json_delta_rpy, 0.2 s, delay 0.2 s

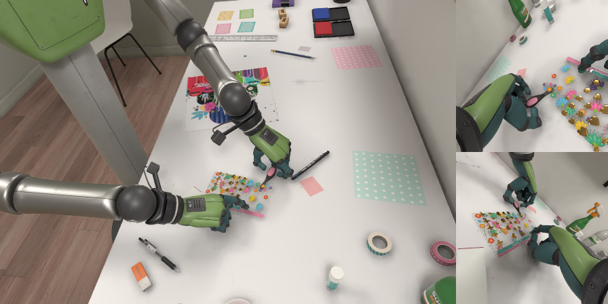R 588 -98 -3, 18 19 -96, 69 68 26, 0, tips 33 78 94, 29 110 121, 5 40 64, -10 38 59, -22 37 55. L 621 81 1, 0 0 -100, -100 0 0, 19, tips 17 -23 106, 17 -71 107, 6 -43 74, -10 -40 66, -21 -39 60. Camera 858 -326 621, -46 49 -74, 81 57 -12

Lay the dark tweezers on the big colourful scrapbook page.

{"right": {"position": {"x": 0.1, "y": 0.7, "z": -0.5}}, "left": {"position": {"x": 0.1, "y": 0.2, "z": -1.5}}}
